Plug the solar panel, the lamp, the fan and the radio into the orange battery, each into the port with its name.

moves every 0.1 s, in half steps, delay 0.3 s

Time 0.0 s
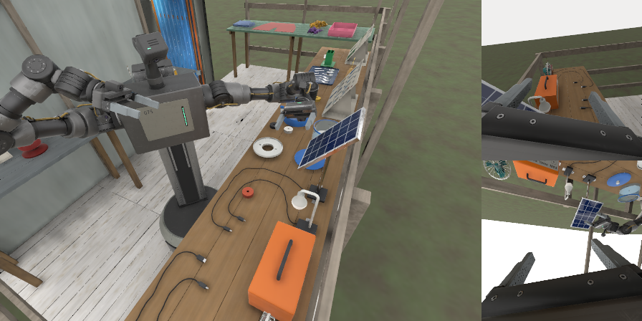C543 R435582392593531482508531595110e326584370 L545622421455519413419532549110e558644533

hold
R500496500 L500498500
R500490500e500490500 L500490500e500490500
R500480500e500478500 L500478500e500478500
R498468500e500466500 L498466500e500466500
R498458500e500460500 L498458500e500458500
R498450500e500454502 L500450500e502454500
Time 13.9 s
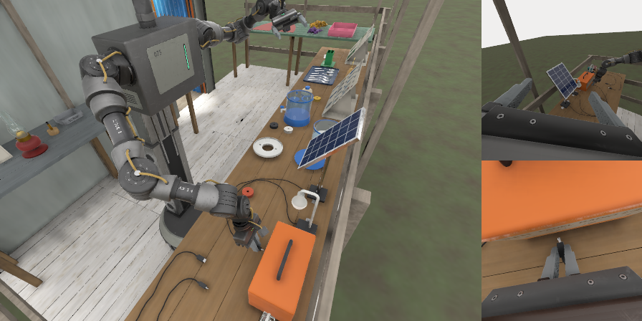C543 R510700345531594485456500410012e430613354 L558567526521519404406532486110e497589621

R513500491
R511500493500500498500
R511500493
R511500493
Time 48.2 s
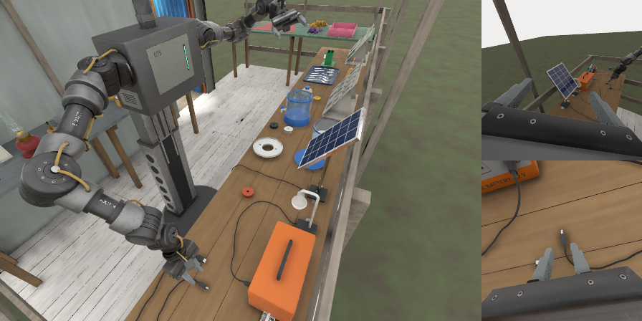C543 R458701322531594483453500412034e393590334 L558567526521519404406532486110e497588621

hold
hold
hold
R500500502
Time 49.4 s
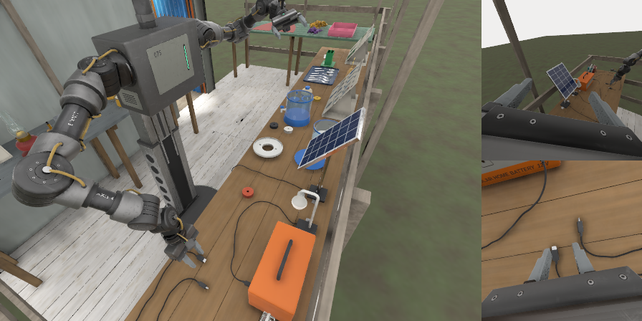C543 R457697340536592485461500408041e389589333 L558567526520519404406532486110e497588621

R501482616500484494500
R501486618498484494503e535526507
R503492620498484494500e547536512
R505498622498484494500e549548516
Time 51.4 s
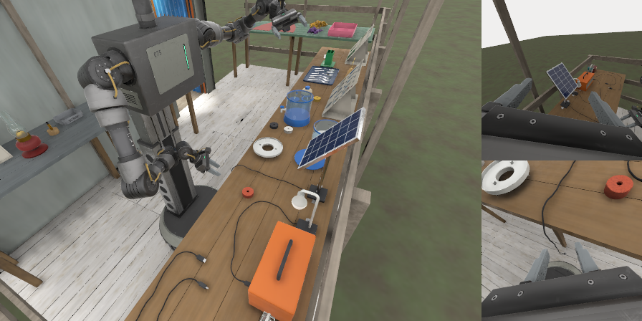C543 R468712458568572510515500401050e406655389 L558567526521519404406532486110e497588621

R516584523503508484500e491522571
R513580515503508486500e493518571
R511564509501504490500
R506546504502504494500
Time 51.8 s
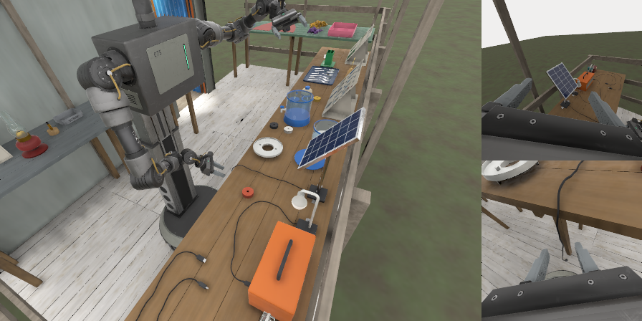C543 R472728467577563509512500401050e405660404 L558567526521519404406532486110e497588621

R502524500
hold
R500500498
hold
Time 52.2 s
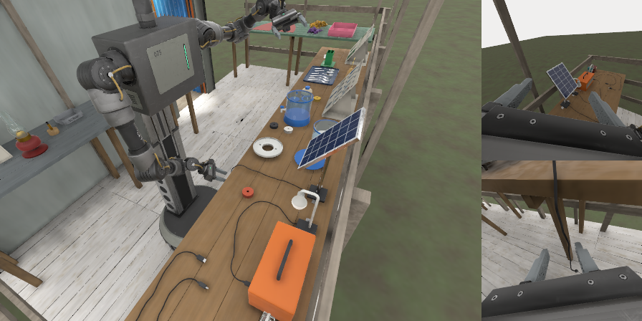C543 R473738469580559507509500400050e403662414 L558567526521519404406532486110e497588621

hold
hold
hold
hold
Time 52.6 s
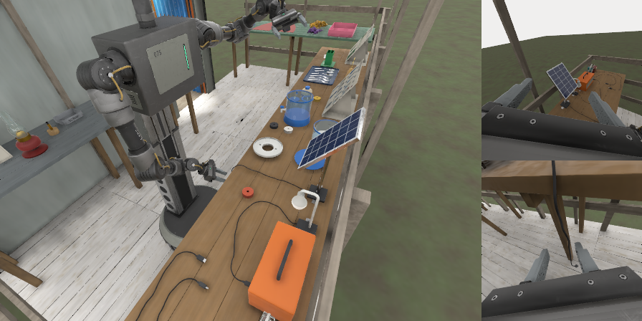C543 R473738469580559507509500400050e403662414 L558567526521519404406532486110e497588621

hold
hold
hold
hold
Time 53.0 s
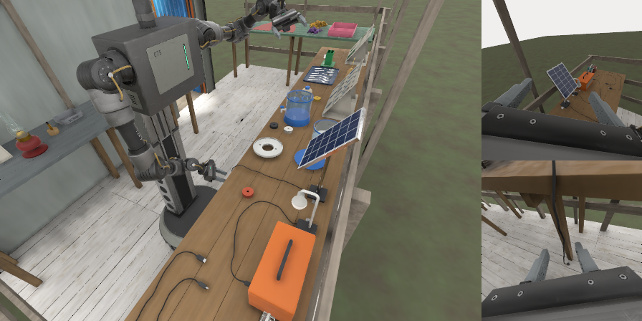C543 R473738469580559507509500400050e403662414 L558567526521519404406532486110e497588621

hold
hold
hold
hold
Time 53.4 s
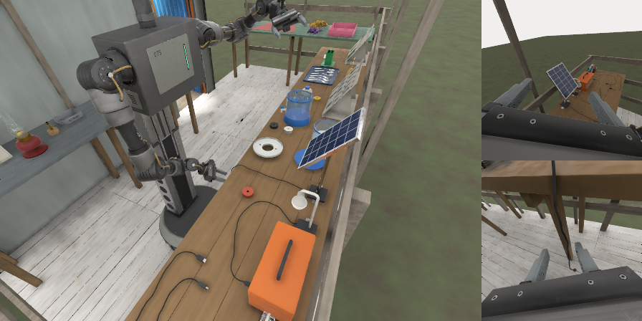C543 R473738469580559507509500400050e403662414 L558567526521519404406532486110e497588621

hold
hold
hold
hold
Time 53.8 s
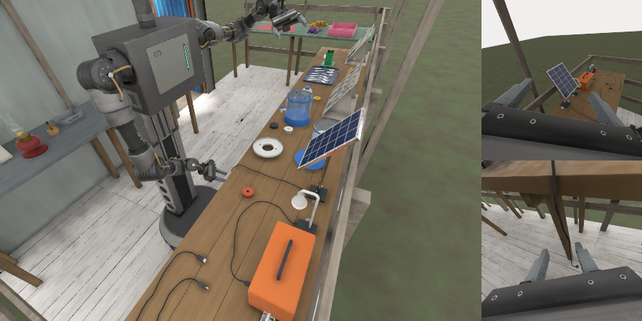C543 R473738469580559507509500400050e403662414 L558567526521519404406532486110e497588621

hold
hold
hold
hold
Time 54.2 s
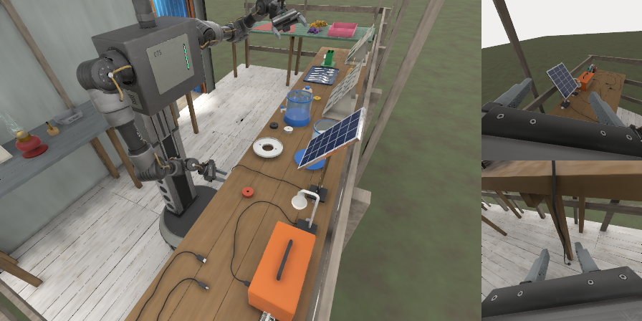C543 R473738469580559507509500400050e403662414 L558567526521519404406532486110e497588621

hold
hold
hold
hold
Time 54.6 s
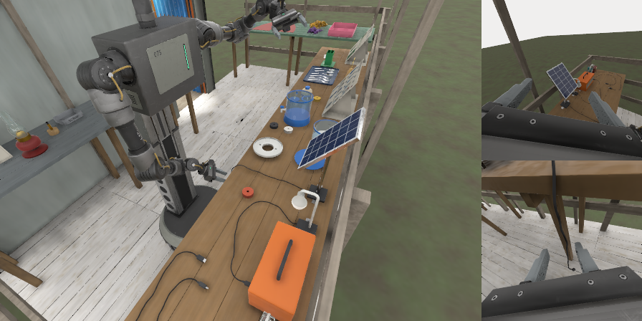C543 R473738469580559507509500400050e403662414 L558567526521519404406532486110e497588621

hold
hold
hold
hold
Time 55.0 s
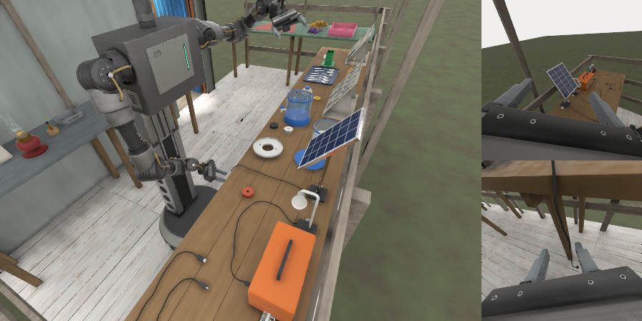C543 R473738469580559507509500400050e403662414 L558567526521519404406532486110e497588621

hold
hold
hold
hold
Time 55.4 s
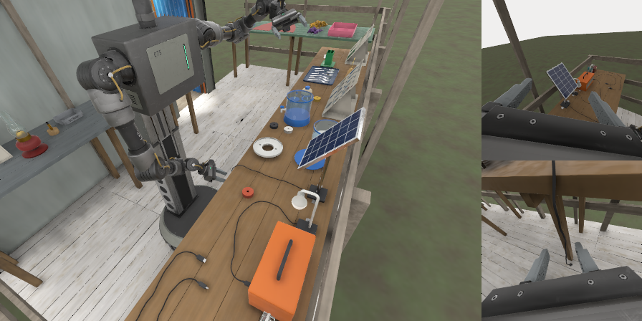C543 R473738469580559507509500400050e403662414 L558567526521519404406532486110e497588621

hold
hold
hold
hold
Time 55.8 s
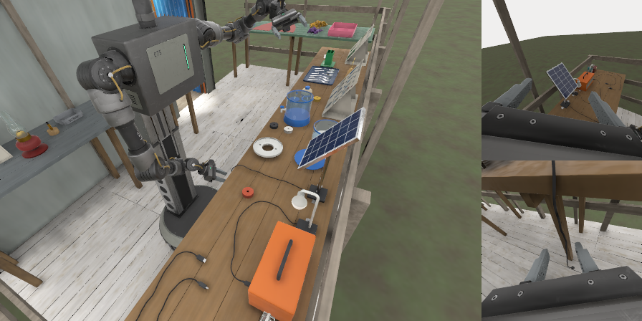C543 R473738469580559507509500400050e403662414 L558567526521519404406532486110e497588621

hold
hold
hold
hold
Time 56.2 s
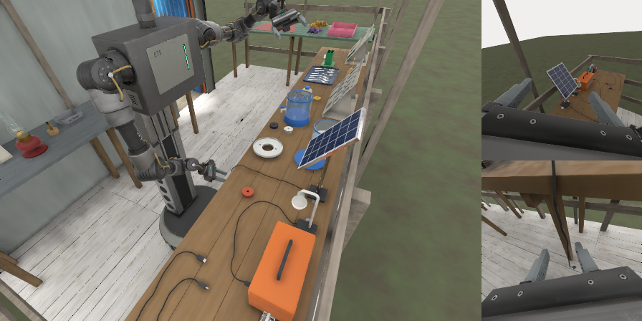C543 R473738469580559507509500400050e403662414 L558567526521519404406532486110e497588621

hold
hold
hold
hold
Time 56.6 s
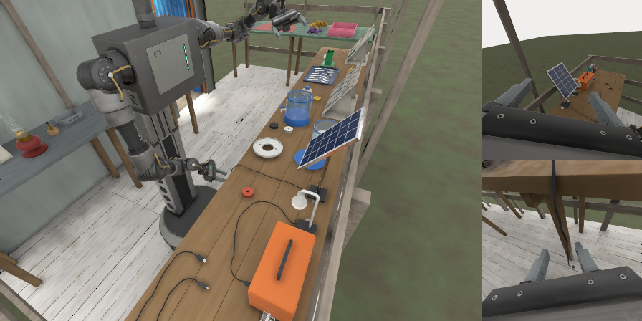C543 R473738469580559507509500400050e403662414 L558567526521519404406532486110e497588621

R516514499500500498496
R534528497500500496491
R544536497500500496500
R546536496502500496497
R542534495
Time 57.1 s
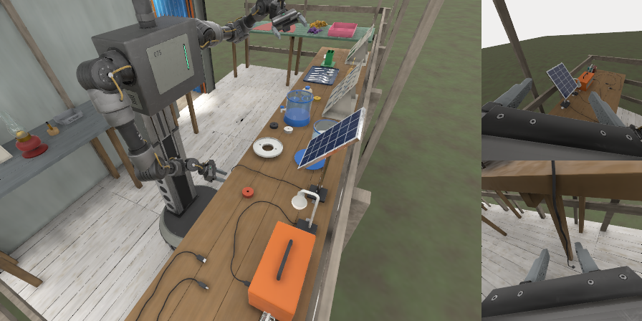C543 R475740468581558507509500400041e405663417 L558567526521519404406532486110e497588621

R534528495
R518516497500500500500
hold
hold
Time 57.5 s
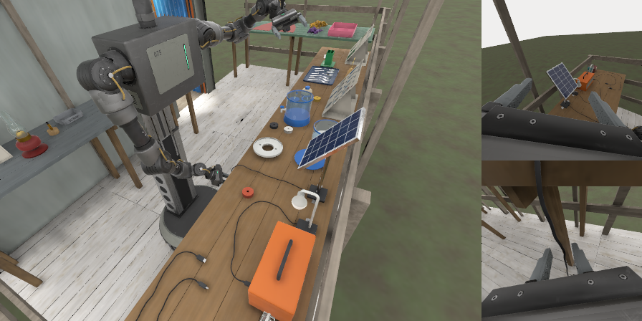C543 R485748467582556507509500400038e409662426 L558567526521519404406532486110e497588621

R498500500500500500462
hold
hold
hold
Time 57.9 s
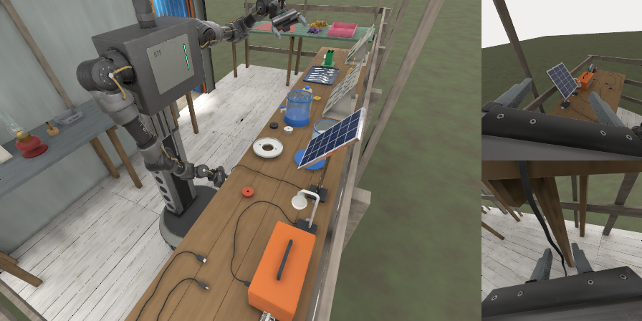C543 R486749467582556508509500400038e409662427 L558567526521519404406532486110e497588621

hold
hold
hold
hold
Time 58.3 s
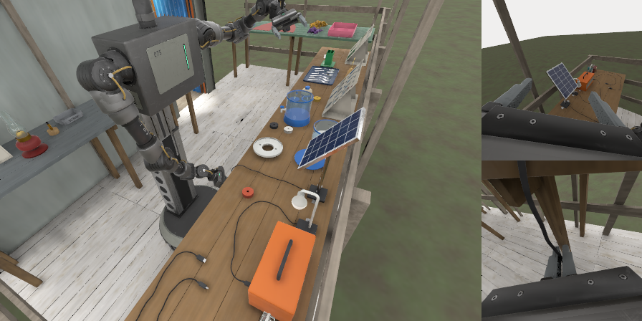C543 R486749467583556507509500400003e409662427 L558567526521519404406532486110e497588621

hold
hold
hold
hold
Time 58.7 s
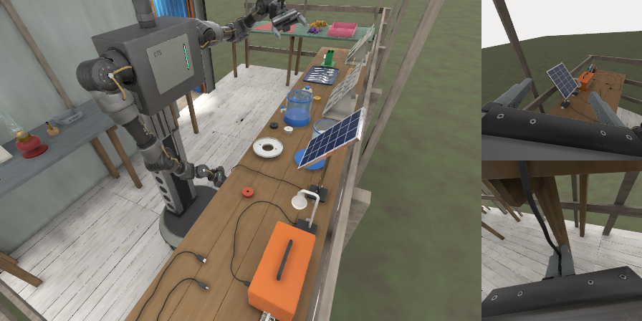C543 R486749467583556507509500400003e409662427 L558567526521519404406532486110e497588621

hold
hold
hold
hold
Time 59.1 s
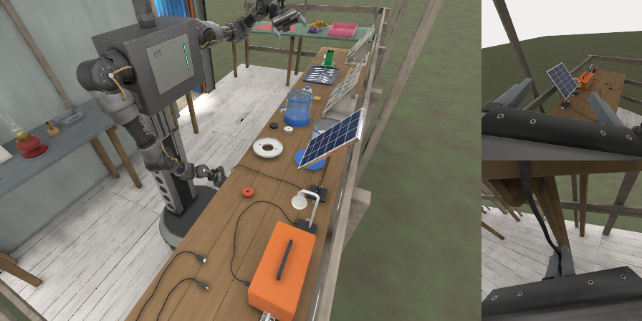C543 R486749467583556507509500400003e409662427 L558567526521519404406532486110e497588621

R482488499
R464474499e484502451
R454454498498496502500
R456436497498492504500
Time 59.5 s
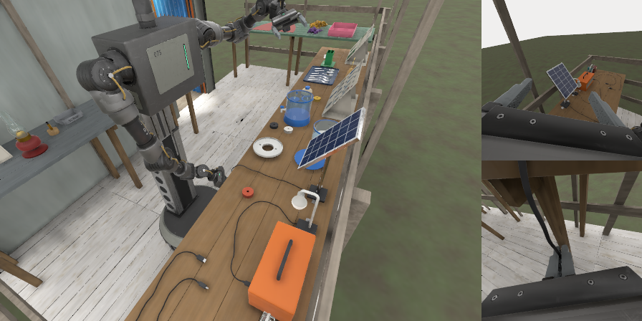C543 R486749467583556507509500400003e408662426 L558567526521519404406532486110e497588621

R474416498499486510500
R492400503497480518500e532468391
R506392506496476520500e550458398
R508390505494474521500e553454408
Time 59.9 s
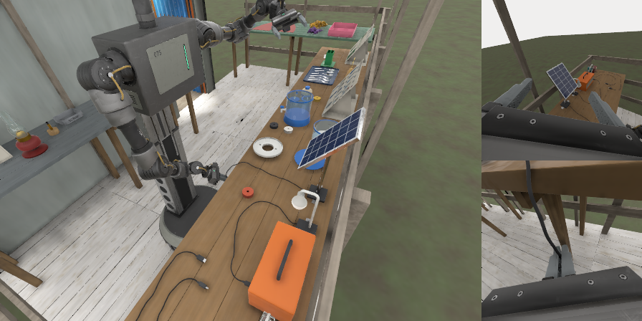C543 R476738467580559510513500401003e406661408 L558567526521519404406532486110e497588621

R510390503496474520500e550452418
R510388501495476518500e546450426
R510390497495480514500e537456439
R510396493497484510500e523466454
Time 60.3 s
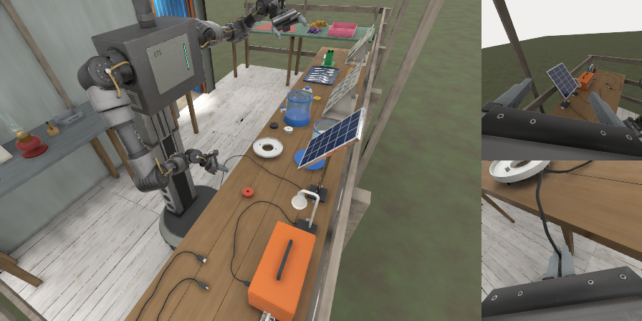C543 R477717468568570520529499404003e416652389 L558567526521519404406532486110e497588621

R509416491496490506500e510480471
R508438493498492504500e501492490
R506454496498494504500e502502504
R504458496498496504500e515502513
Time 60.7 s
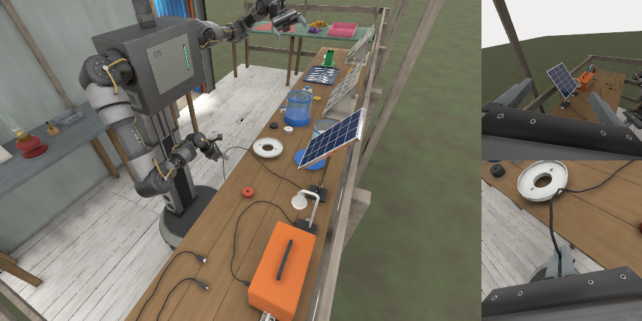C543 R479695467558577526541500409003e421645379 L558567526521519404406532486110e497588621

R504458496498496504500e536496523
R504458496498494504500e566482529
R506456494498494504500e597458529
R507456491496494506500e620432521
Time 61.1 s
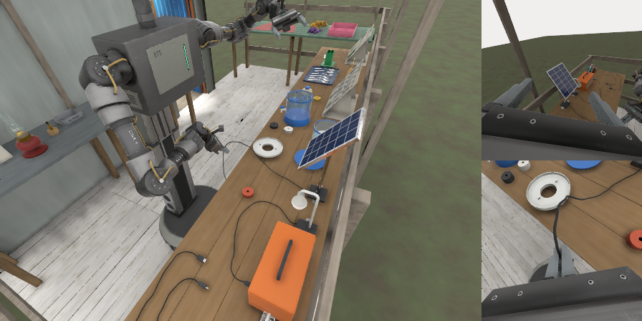C543 R480685466556578528545500411003e424645381 L558567526521519404406532486110e497588621

R509454491496494506500e629402512
R509448487495494508500e632374498
R512428475495490508500e619338485
R515410463495490510500e598312468
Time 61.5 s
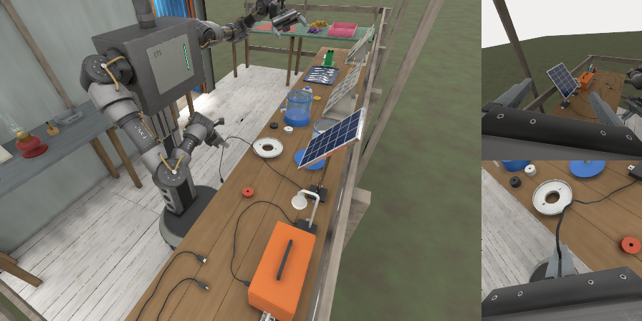C543 R481675465553580530549500413003e445633384 L558567526521519404406532486110e497588621

R518408450495496510500e569306459
R522416442497502508500e532316449
R525428432498506506500e495344438
R528436424498508506500e467388432
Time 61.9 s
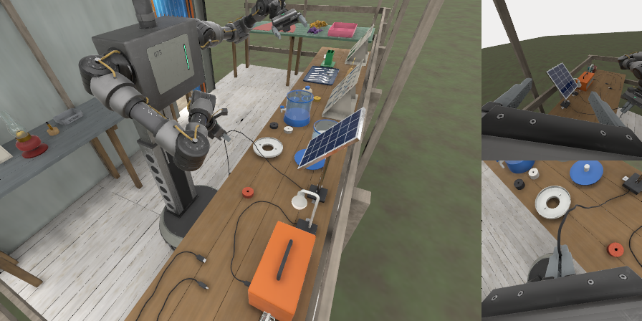C543 R484659459547583529553500415003e465598379 L558567526521519404406532486110e497588621

R530446415498510506500e448428428
R533456411498510504500
R533468409498510502500
R531478409500510500500
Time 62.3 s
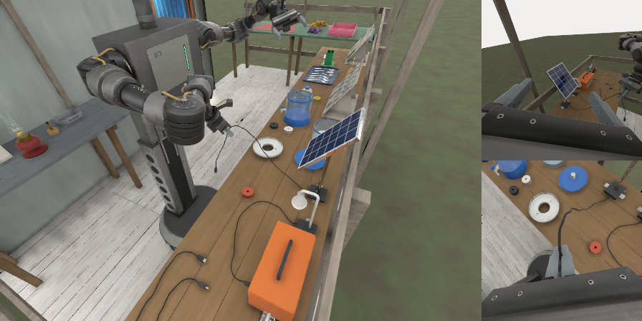C543 R489645445545586525549500413003e461573365 L558567526521519404406532486110e497588621

R531486411500510500500
R529496409500510500500
R531500409500510500500
R531504407500510498500
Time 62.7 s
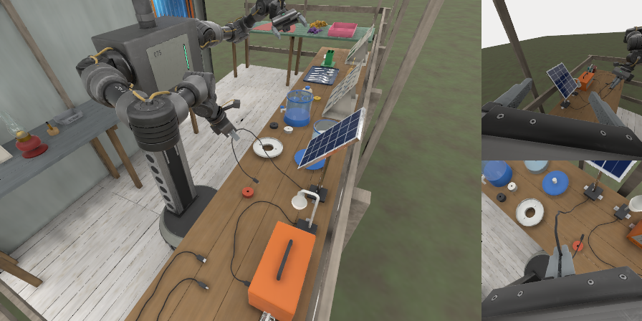C543 R496639426545587522543500410003e447570352 L558567526520519404406532486110e497588621

R531504409500510498500
R529506409500510500500
R529506409500510500500
R529506411500510500500
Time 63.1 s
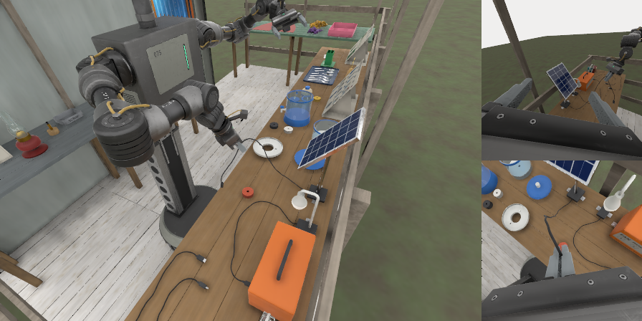C543 R502639407547586518537500407003e434573344 L558567526521519404406532486110e497588621

R526504418498508500500
R522504428498508498500
R518504442500506498500
R513502459500504500500
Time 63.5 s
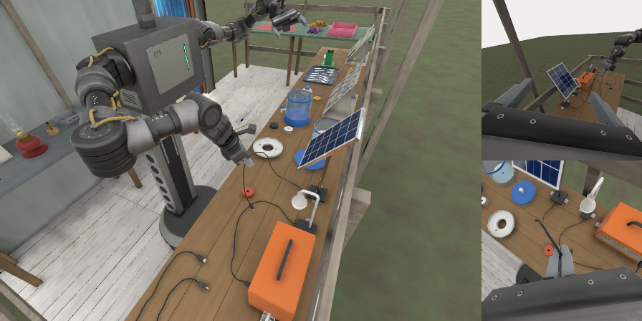C543 R508640389547587515530500405003e427574340 L558567526521519404406532486110e497588621

R508500475
R505498488500502500500
hold
hold
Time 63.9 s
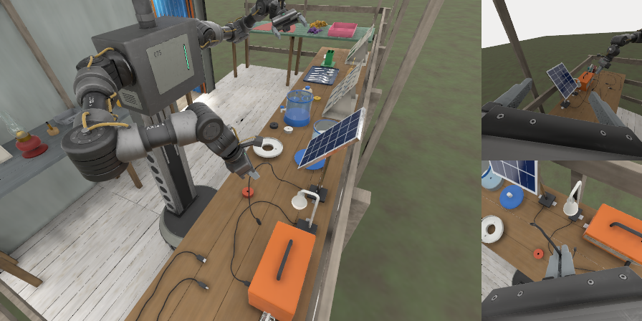C543 R512641378548587514527500404003e425575339 L558567526521519404406532486110e497588621

R500500500
hold
hold
hold
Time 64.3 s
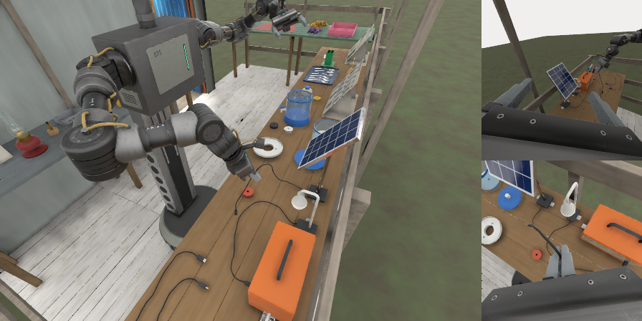C543 R512641377548587513526500404003e425575339 L558567526521519404406532486110e497588621

hold
hold
hold
hold
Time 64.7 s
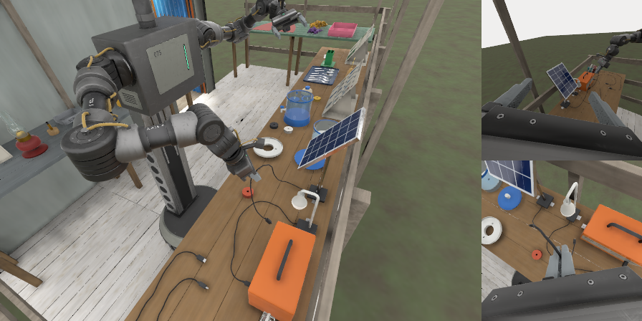C543 R512641377548587513526500404003e425575339 L558567526521519404406532486110e497588621

hold
hold
hold
hold
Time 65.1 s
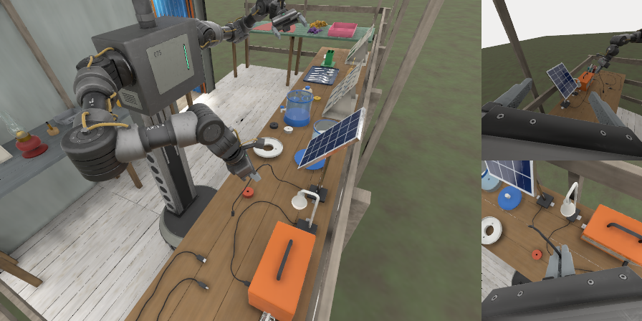C543 R512641377548587513526500404003e425575339 L558567526521519404406532486110e497588621

hold
hold
hold
hold
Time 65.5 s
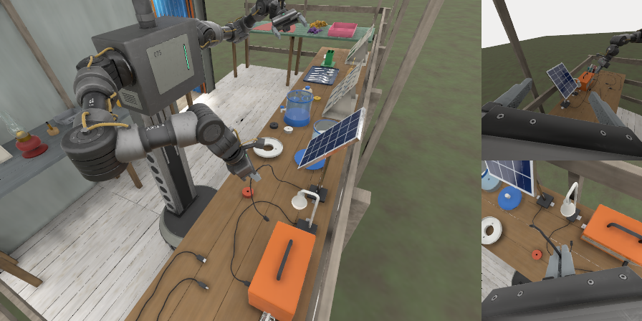C543 R512641377548587513526500404003e425575339 L558567526521519404406532486110e497588621

hold
hold
hold
hold
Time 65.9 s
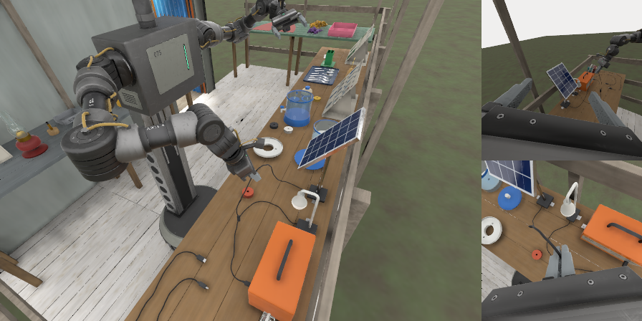C543 R512641377548587513526500404003e425575339 L558567526521519404406532486110e497588621

hold
hold
hold
hold
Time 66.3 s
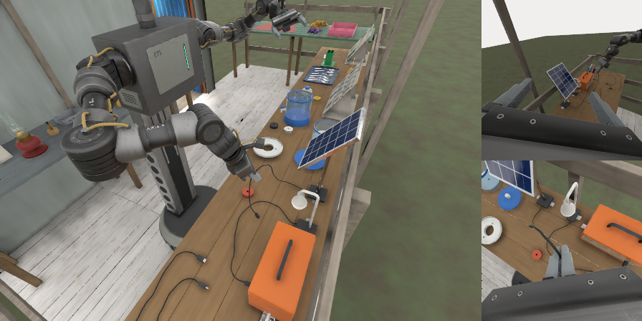C543 R512641377548587513526500404003e425575339 L558567526521519404406532486110e497588621

hold
hold
hold
hold
